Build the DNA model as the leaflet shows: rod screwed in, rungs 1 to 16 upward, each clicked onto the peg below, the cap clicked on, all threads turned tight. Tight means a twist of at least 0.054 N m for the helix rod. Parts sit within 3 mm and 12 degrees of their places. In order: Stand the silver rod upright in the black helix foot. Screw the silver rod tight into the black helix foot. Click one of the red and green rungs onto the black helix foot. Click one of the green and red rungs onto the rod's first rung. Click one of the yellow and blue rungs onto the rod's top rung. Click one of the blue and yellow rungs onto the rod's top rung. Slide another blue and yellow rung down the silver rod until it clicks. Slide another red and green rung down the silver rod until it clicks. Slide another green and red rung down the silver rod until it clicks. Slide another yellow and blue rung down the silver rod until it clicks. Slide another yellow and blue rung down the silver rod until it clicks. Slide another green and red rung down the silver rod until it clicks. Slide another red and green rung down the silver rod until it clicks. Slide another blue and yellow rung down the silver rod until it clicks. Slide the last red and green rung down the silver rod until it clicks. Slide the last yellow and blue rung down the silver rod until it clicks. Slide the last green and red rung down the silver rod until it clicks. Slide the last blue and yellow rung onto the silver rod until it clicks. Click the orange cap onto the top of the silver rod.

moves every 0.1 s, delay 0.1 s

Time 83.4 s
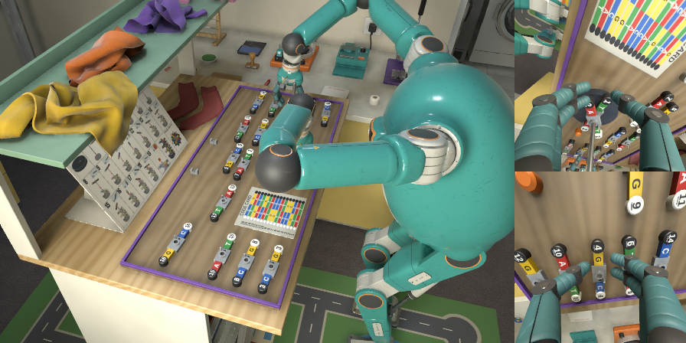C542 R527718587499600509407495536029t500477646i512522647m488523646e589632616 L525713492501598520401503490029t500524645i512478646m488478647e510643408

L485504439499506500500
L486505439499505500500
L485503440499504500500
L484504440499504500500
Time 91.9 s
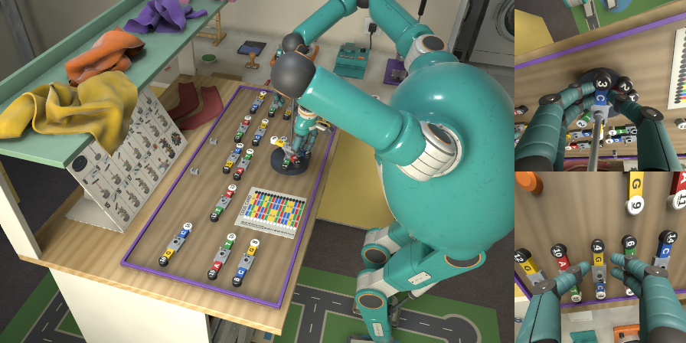C542 R527719587499600510407495536029t500477646i512522647m488523646e588631615 L535714516499599514441510420015t500517645i512485646m488485647e517613449

L500500500t500504500i500496500m500497500
Lt500505499i500494500m500493499
Lt500503500
Lt500502500
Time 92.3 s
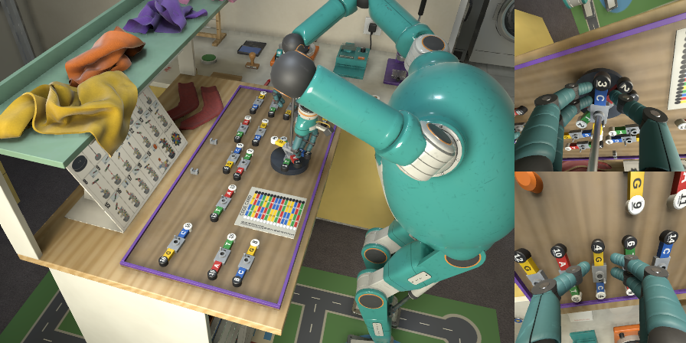C542 R527719587499600509407495536029t500477646i512522647m488523646e588631615 L535714516499599513441510420025t500522645i512480646m488480647e517613449

R501506501 L500494500m500499500
R502516502 L500486500
R502519501 L500487507500501503500e511483507
R501514500 L499494518501502508500e535462536
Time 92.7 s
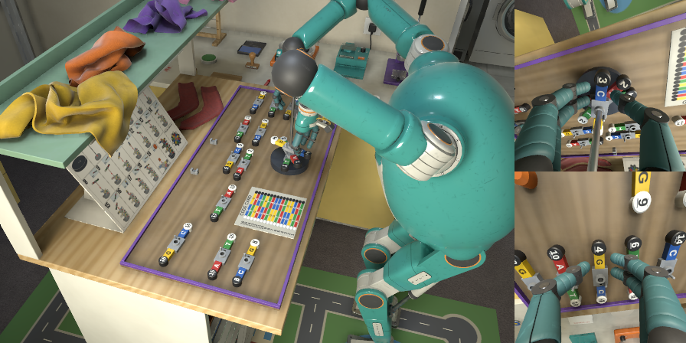C542 R528723588499600510407496536029t500477646i512522647m488523646e588633616 L535711516498599514441510420029t500523645i512478646m488478646e517612448

R500510501501500500500t500501500i500499500 L498498524501502512500e561450558
R500508501t500505500i500495500m500495500 L496501519501501510500e557464550
R500506500 L496506509e532486530
R499504499t500505500i500495500 L497512501500500501500e515498519
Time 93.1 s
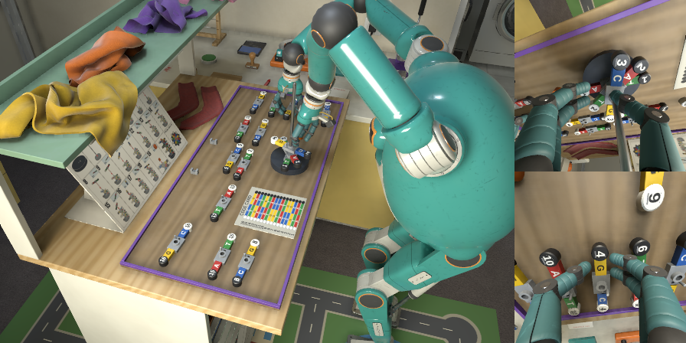C542 R528728588499599510407495536024t500479646i512520647m488521646e586635615 L534711524485598515438502421029t500523645i512478646m488478646e537595467

Rt500505500i500495500m500495500 L497515500e510503517
Rt500505500i500495500m500495500 L498516502t500503502e505506514
Rt500500499i500500499m500495500 Le500507509
Rt500505498i500496499m500497499 L499514502t500505504
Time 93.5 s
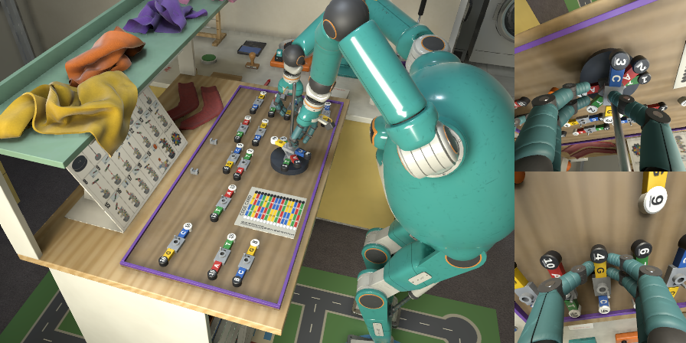C542 R528728587499599510407495536016t500483646i512516647m488516647e586635615 L533713524482597514439500421026t500520643i512478646m488478646e544594473

Rt500514494i500489496m500491496 Lt500505504
Rt500522490i500483493m500485493 Lt500506505
Rt500523489i500482493m500483493 Lt500507505
R498500502 Lt500508505
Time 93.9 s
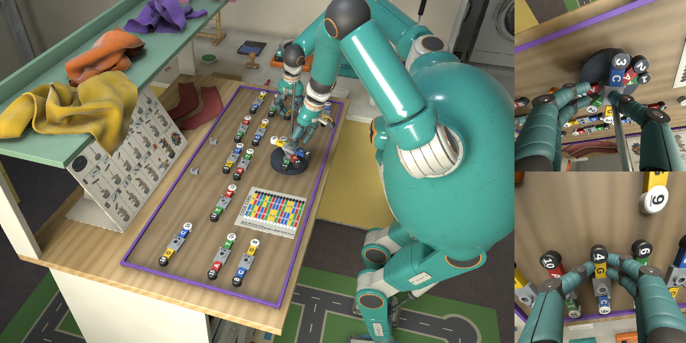C542 R528728587499599510407495536013t500485645i512515646m488515646e586635615 L533713524482597514439500421026t500521643i512478646m488478646e545593474

R497500503 Lt500508505
Lt500508505
Lt500509505
hold
Lt500510505
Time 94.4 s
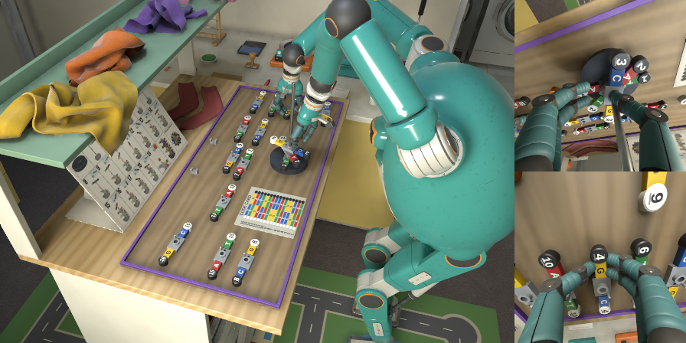C542 R528728588499599510407495536013t500485645i512515646m488515646e586635615 L533712525482597514439500421026t500521645i512478646m488478646e545593474

R498500501 L499514499
R498496501 L500504499t500511504
R498490500 L501494497t500511504
R500481497500498500500 L499491492502504497500
R503472493500495500500 L499490488502508497500t500498498
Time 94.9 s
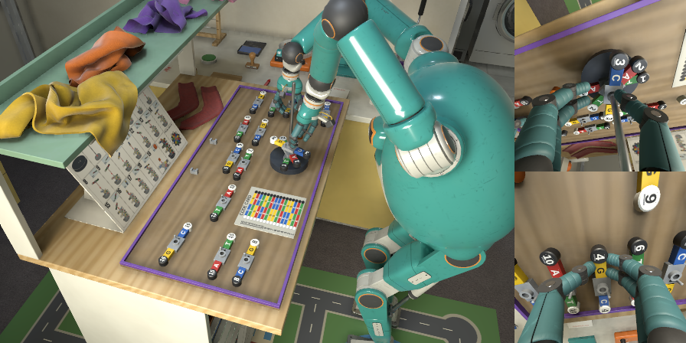C542 R528725588499599510407495536013t500485645i512515646m488515646e587635616 L533710524484598514438501422036t500531649i512478646m488478646e544593471

R507464485501488499500 L496492476502517494500t500493497e467505453
R510459478502481499500 L490493468502526492500t500493497e447521427
R510455472503477499500 L478496471501531492500t500496498e440543420
R512454469503475500500 L466499481500533494500e449557434
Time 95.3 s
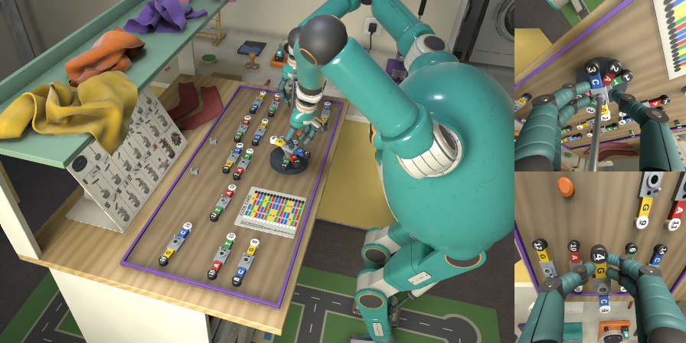C542 R530711582497599511402495519013t500485645i512515646m488515646e590628615 L531707515495598520421508439031t500526647i512478646m488478646e530595451

R514453469503472500500 L454502494500535496500e459566456
R514453470503471500500e505477492 L447504506499535496500e470563483
R513454470502471500500 L446509513498531495500e480550510
R512455470502471500500 L450514517498528495500
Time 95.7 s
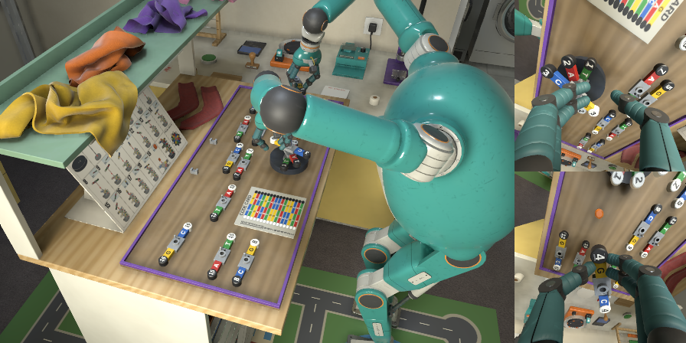C542 R536687567490599514404494472013t500485645i512515646m488515646e593619613 L509707512514597518402515490029t500524645i512478646m488478646e511622431

R510461472502473501500 L459516519497524495500
R509468474502476501500 L467517518496520495500
R507471475502477501500 L471516518496517496500
R504472468501473501500 L476514516497513497500
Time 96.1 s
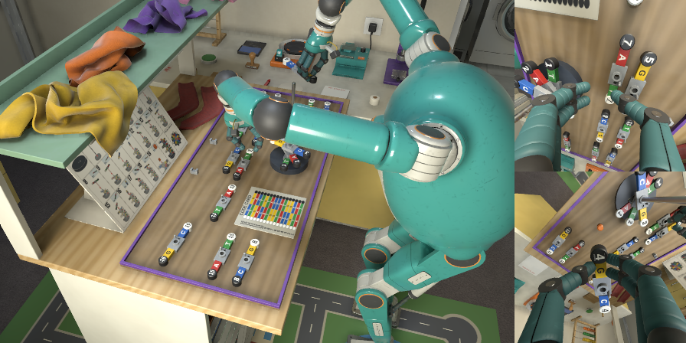C542 R540670555483598512423494437013t500485645i512515646m488515646e594611609 L492714519527596507406525522029t500524645i512478646m488478646e508638447

R501472457501467502500 L481512513497510498500
R499474449501463503500e481485478 L489507508498507500500
R497477448501463503500e480486476 L496503503
R495483456501468502500
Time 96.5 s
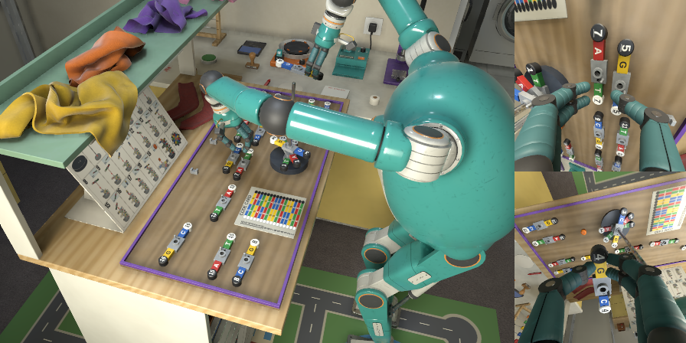C542 R540658535476597503464494407013t500485645i512515646m488515646e588605602 L485719523531595500410529534029t500524645i512478646m488478646e511648464

R493490466500475502500
R493498480499485501500
R494503493499494500500
R496503499
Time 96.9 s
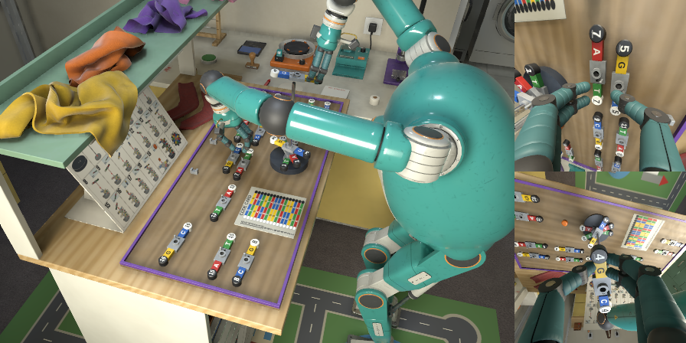C542 R538655523474597496494494400013t500485645i512515646m488515646e580603595 L485719523530595500410528534029t500524645i512478646m488478646e511648464

hold
hold
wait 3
R501501499
hold
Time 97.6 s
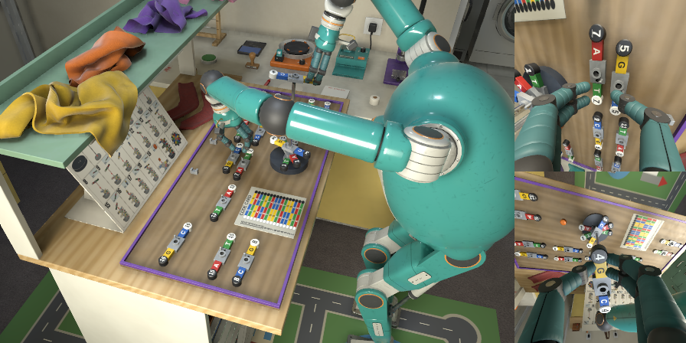C542 R537655522475597495495493400013t500485645i512515646m488515646e580604595 L485719523530596500410528534029t500524645i512478646m488478646e511648464

hold
R500504500500500502500
R500508499500500503500
R498506500500501500500
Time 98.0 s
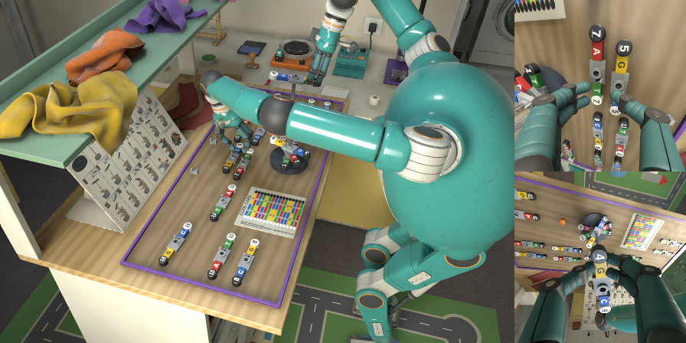C542 R537657522473596495495493400013t500485645i512515646m488515646e580604595 L485719523530596500410528534029t500524645i512478646m488478646e511648464

R495502500500500496500
R495500500500500492500
R497500500500500489500
R498502500500500490500e493501494
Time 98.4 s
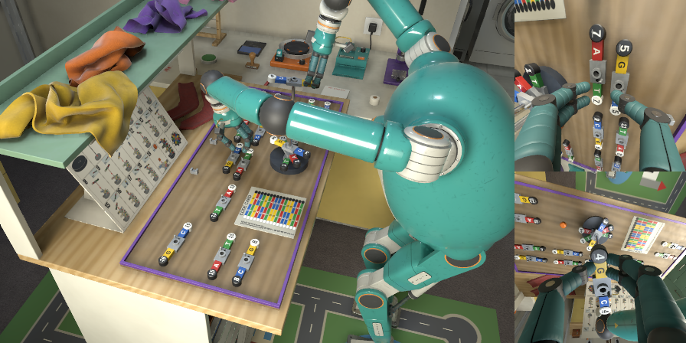C542 R536658522481598495494494400013t500485645i512515646m488515646e577605594 L485719523529596500410528534029t500524645i512478646m488478646e511648464

R499504500500500493500
R500503499500500497500
hold
hold
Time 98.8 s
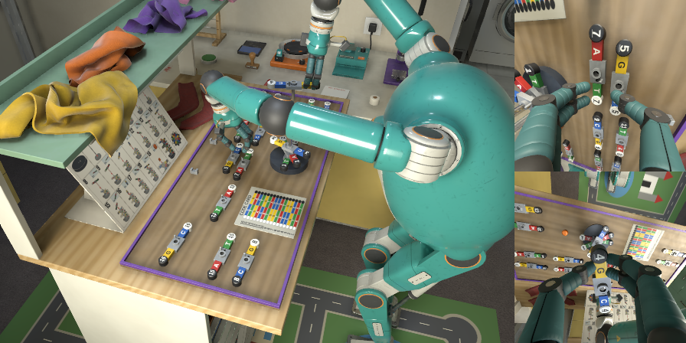C542 R536659522489599495494494400013t500485645i512515646m488515646e575606592 L485719523530596500410528534029t500524645i512478646m488478646e511648464

hold
R500524500t500521490m500482492
R500549500500500499500
R500557501e488521506
R500555501e489519504
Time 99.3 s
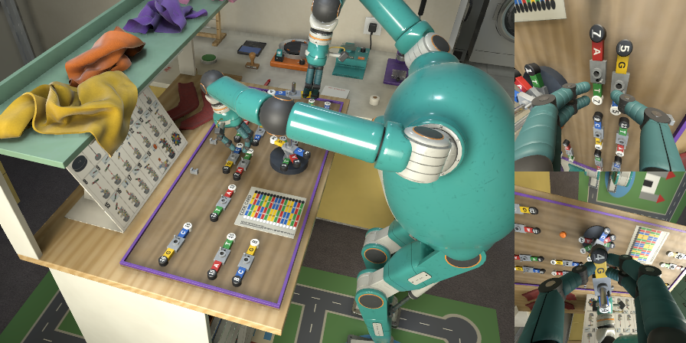C542 R536670522490599495494494400013t500485645i512515646m488515646e572610593 L485719523530596500410528534029t500524645i512478646m488478646e511648464

R501555500e487521502
R501554500e486524501
R500554500e486525501
R500551500e485525498
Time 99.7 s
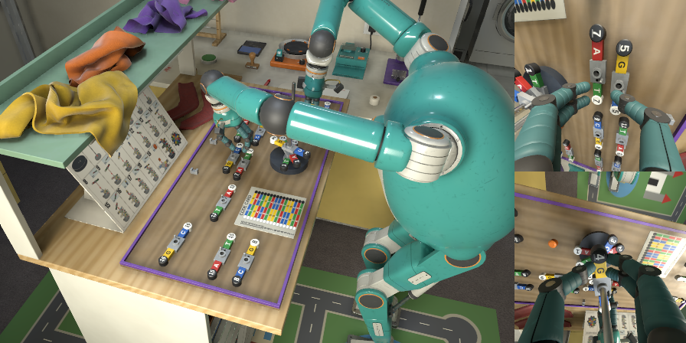C542 R536694522490599495494494400013t500485645i512515646m488515646e566619594 L485719523529596500410528534029t500524645i512478646m488478646e511648464

R500533500
R501517500t500516493i500487495m500487495
R501507500t500506498i500495498m500495498
R500504500t500499500i500501500m500501500
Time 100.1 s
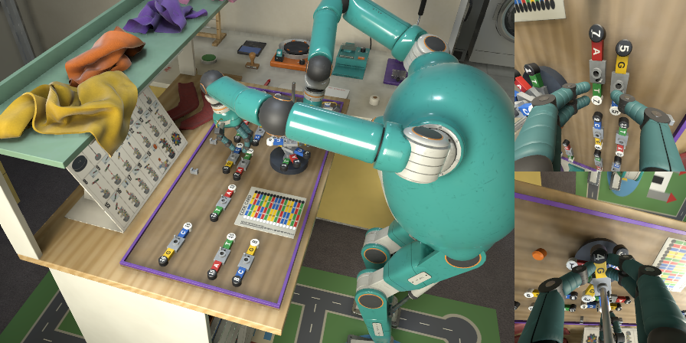C542 R536710522490599495494494400013t500485645i512515646m488515646e562627593 L485719523529596500410528534029t500524645i512478646m488478646e511648464

R500502500t500498500i500502500m500502500
Rt500497500i500503500m500503500
Rt500496500i500504500m500504500
Rt500494500i500505500m500505500
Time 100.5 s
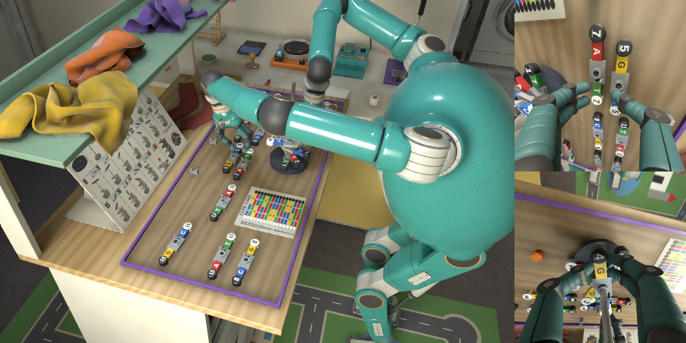C542 R536711522490599495494494400018t500482645i512518647m488517646e562628593 L485719523530596500410528534029t500524645i512478646m488478646e511648464

hold
R500497500
R500490500
R496485497501499502500
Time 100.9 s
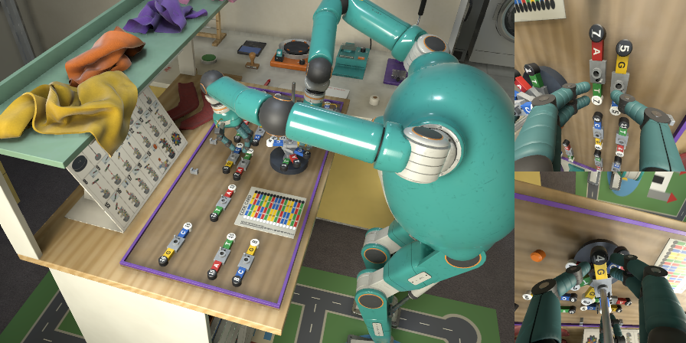C542 R536710522490599495494494400028t500477645i512522647m488522646e562628593 L485719523530596500410528534029t500524645i512478646m488478646e511648464

R485488486504497508500
R478496480506497512500
R485505487504498508500
R494511496
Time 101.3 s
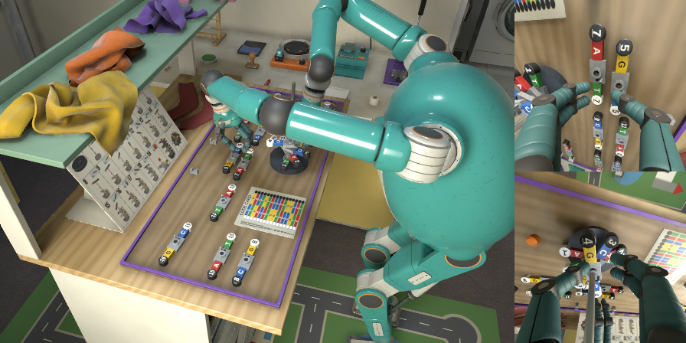C542 R532706518483598498497498400029t500476645i512522647m488522646e558624586 L485719524529596500410528534029t500524645i512478646m488478646e511648464

R498514501
R498513501
R498512500500500500500
Rt500498502
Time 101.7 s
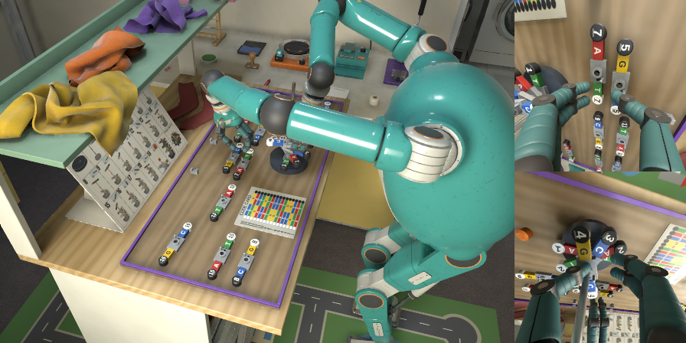C542 R529709516477597501498501400027t500478644i512522647m488522646e557626584 L486718524529596500410528534029t500524645i512478646m488478646e511648464

Rt500498503
hold
R498507499t500497503e500502501
R499497499t500497503e503496502
